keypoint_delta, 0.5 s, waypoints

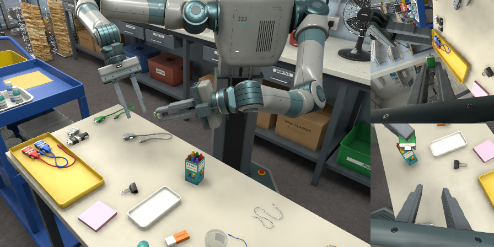R -161 500 848, 34 82 -46, -92 20 -33, 41. L -70 461 768, -91 34 23, 31 94 -17, 15. Camera 680, 0 54 84, 100 0 0

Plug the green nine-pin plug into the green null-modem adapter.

R440533592447524488439518538 L532404500495485504504513499
